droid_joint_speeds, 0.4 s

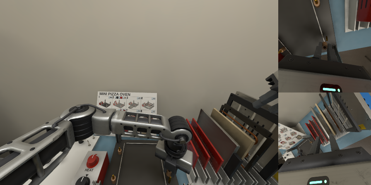R joints 148 82 -114 114 -83 95 -123, 396 -380 1219, 45 0 -89, -38 -91 -19, 30. L joints 84 -3 -94 90 -96 86 -114, 343 -103 957, 0 0 -100, -47 -88 0, 18. Torso joints 465. Base. Head 2 23. Camera 132 3 1373, 92 4 -40, 4 -100 0

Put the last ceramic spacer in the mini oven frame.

[0.00, 0.00, 0.00, 0.00, 0.00, 0.00, 0.00, 0.73, -0.05, -0.10, -0.06, -0.13, -0.04, -0.04, -0.06, 1.00, 0.000, 0.000, 0.000, 0.000, 0.00, 0.00]
